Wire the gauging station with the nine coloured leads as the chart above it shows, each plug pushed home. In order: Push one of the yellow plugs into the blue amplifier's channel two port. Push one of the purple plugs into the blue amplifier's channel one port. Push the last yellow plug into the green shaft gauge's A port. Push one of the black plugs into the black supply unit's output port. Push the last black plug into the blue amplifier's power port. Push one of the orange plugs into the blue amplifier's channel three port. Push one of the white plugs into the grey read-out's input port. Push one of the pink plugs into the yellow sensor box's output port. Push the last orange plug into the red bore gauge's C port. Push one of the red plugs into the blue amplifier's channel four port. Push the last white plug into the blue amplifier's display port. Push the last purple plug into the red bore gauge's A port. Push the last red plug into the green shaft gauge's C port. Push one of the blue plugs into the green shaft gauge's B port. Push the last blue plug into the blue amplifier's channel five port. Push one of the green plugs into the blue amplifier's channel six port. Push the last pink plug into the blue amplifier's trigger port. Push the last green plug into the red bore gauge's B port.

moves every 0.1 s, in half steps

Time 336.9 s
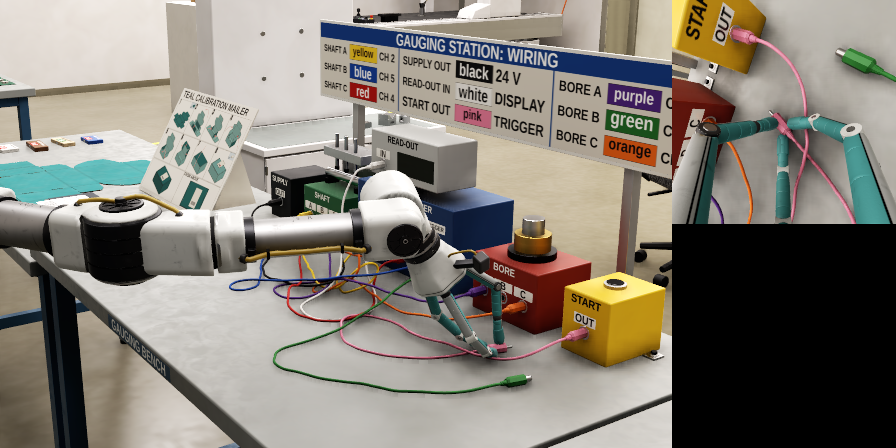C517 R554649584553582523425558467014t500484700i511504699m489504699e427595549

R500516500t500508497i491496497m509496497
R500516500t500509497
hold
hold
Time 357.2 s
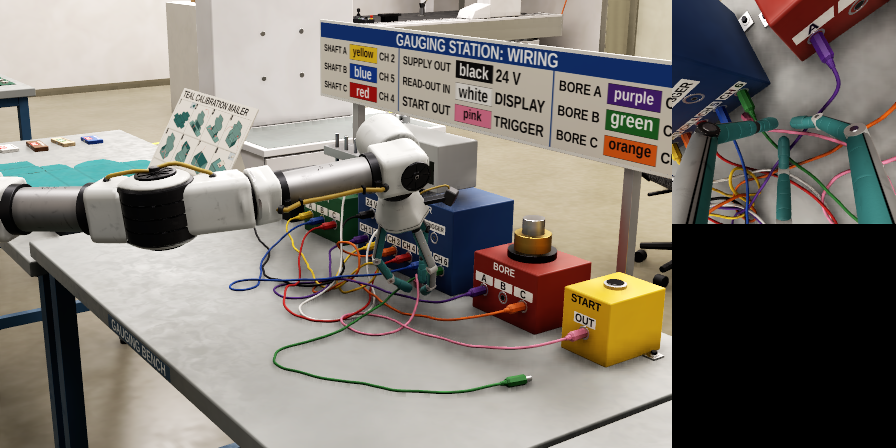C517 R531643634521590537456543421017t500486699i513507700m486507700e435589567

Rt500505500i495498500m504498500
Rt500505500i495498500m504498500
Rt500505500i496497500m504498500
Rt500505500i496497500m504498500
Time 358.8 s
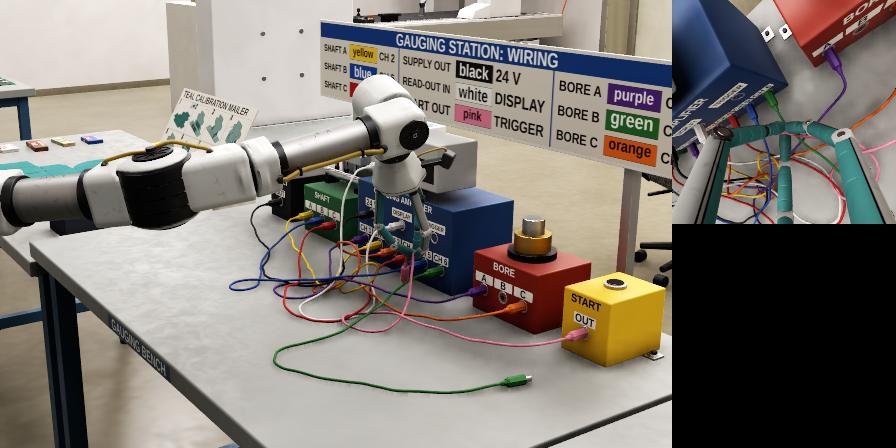C517 R529627636521590538456543421000t500497700i503504701m495504700e435583570

R491436484
R492450479
R492464480
R494480485
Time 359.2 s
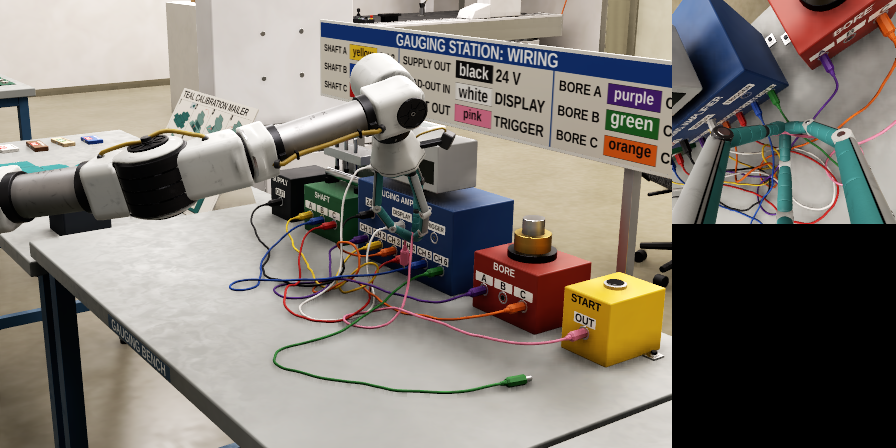C517 R529620633521590538456543421000t500497700i503503701m495504700e435579570

hold
hold
R496496501
hold
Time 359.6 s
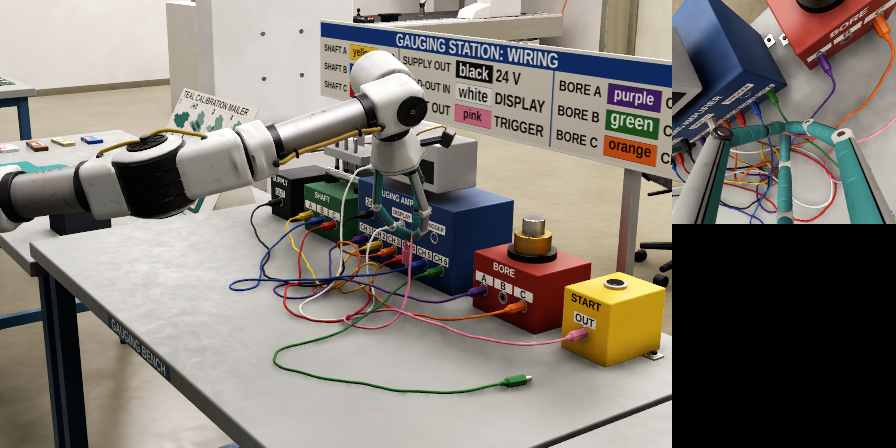C517 R529619632521590537456543421000t500497700i503504701m495504700e434579569

hold
hold
hold
hold
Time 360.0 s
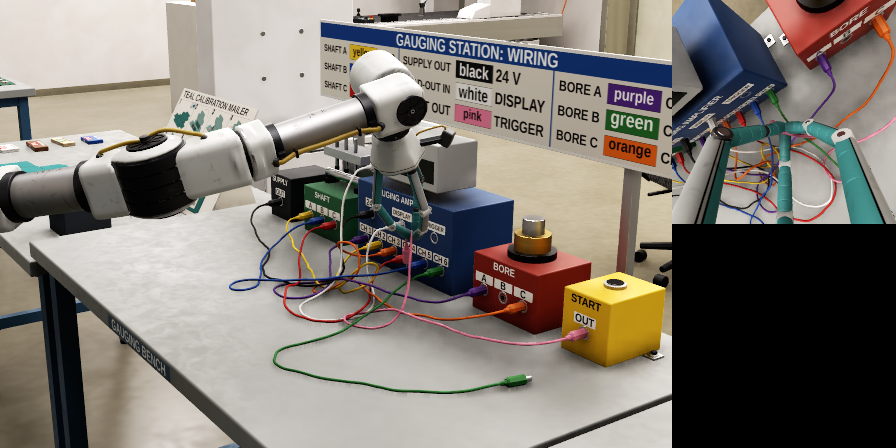C517 R528619632521590537456543421000t500497700i503504701m495504700e434579569

hold
hold
hold
R498496493500510500500
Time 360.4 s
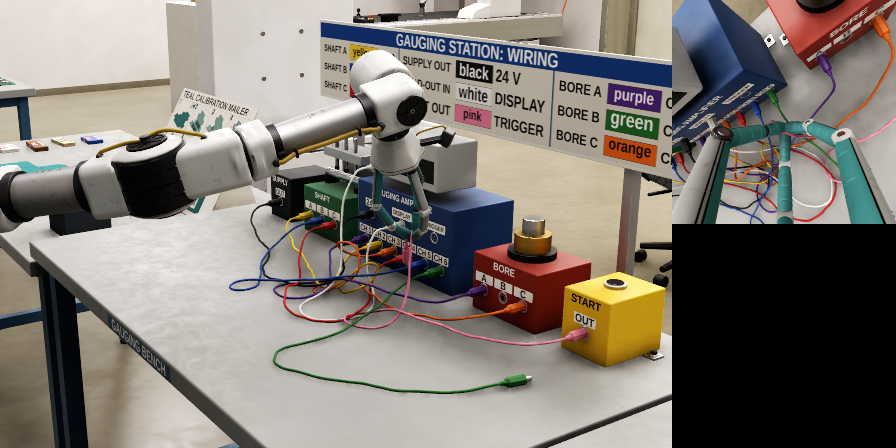C517 R528619632521590537456543421000t500497700i503504701m495504700e434579569

R499496485501520498500
R502494469501534498500
R504494455501542498500
R511492441501548498500
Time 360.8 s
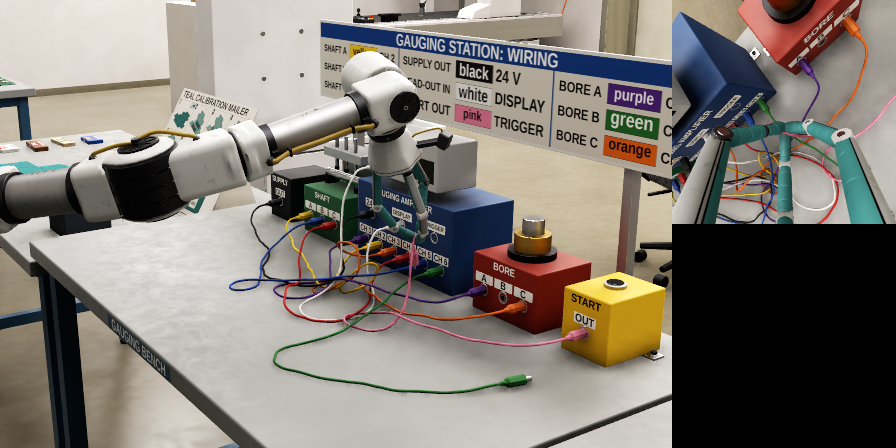C517 R530619626528590533443543430000t500497700i503504701m495504700e433578565

R515494429501550498500
R521494423501552498500
R527496418501552498500
R533496420501552498500
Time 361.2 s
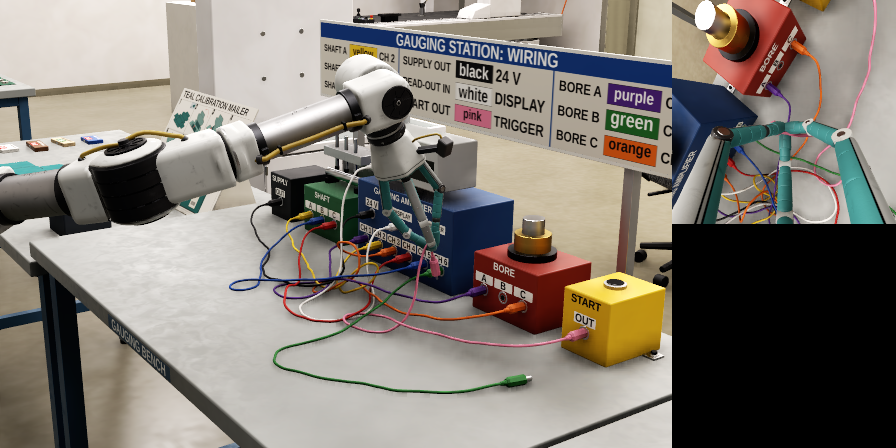C517 R535618613537590525426544450000t500497700i503503701m496504700e430578559

R537498422501552498500
R540500423501552498500e499488508
R544502424499552497500e503490518
R545506427499552497500
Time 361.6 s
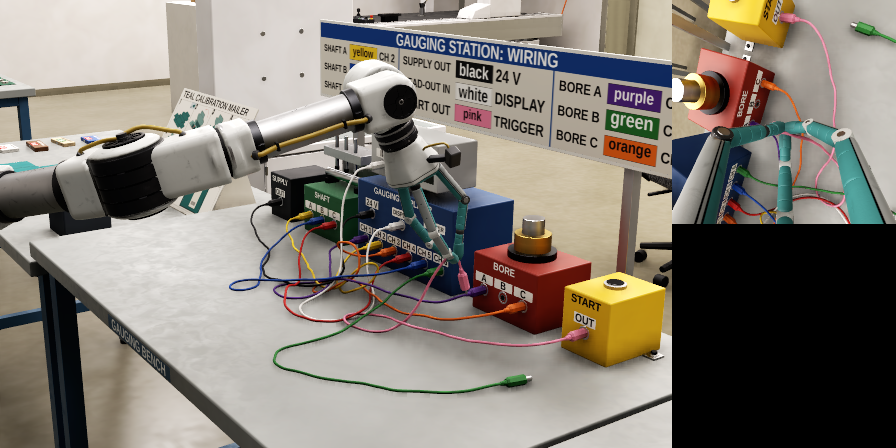C517 R543619600543589513415545473000t500497700i503503701m496504700e429576558

R545510428499552496500
R542522438499552497500
R537528451499550496500
R530536466499544497500
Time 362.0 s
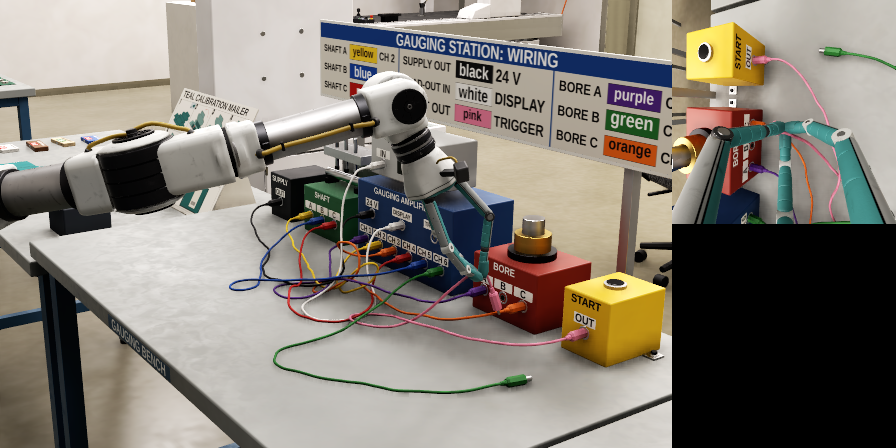C517 R550623589546589500411546498000t500497700i503503701m496504700e431575563

R524540478499538497500
R513540487501524498500
R503542492
R494544494
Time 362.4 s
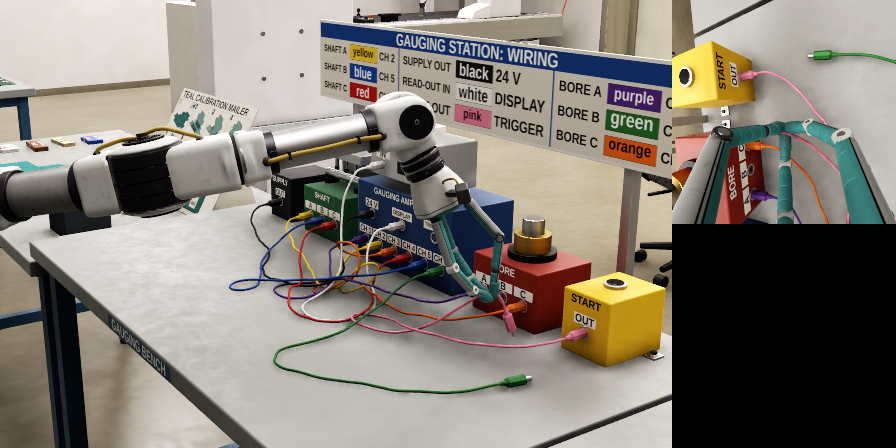C517 R553630586546588494412547510000t500497700i503503701m496504700e433577566

R486544491
R476544490
R467546485
R458548482
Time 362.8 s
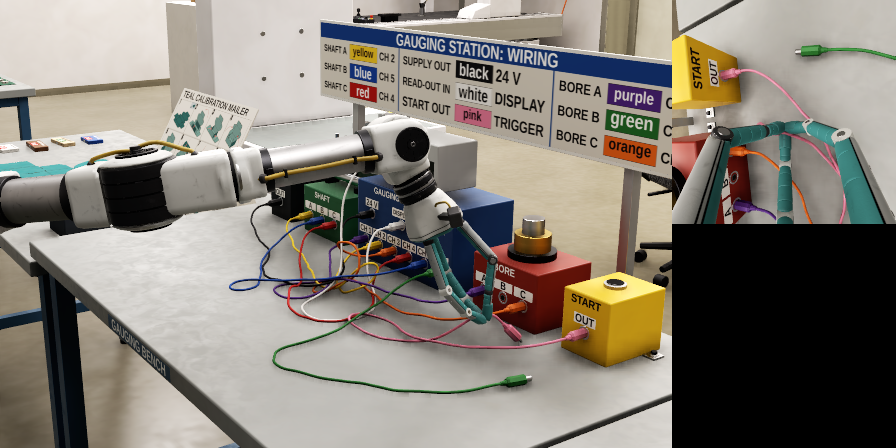C517 R551637585547588494412547510000t500497700i503503701m496504700e431581560

R454546480
R452540480
R455534483
R463524485
